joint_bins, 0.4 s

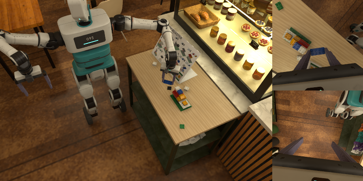R joints -9 118 25 107 -59 95 -153, 366 -392 1150, 0 0 -100, 0 100 0, 128. L joints 74 70 -77 89 -95 88 -24, 461 446 919, 0 0 -100, -68 -73 1, 63. Torso joints 399. Base. Camera 1301 -148 2146, -56 22 -80, 39 92 -2

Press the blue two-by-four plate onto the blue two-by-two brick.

128 129 129 126 129 129 127 255 144 97 122 60 128 133 178 106 125 128 128 128
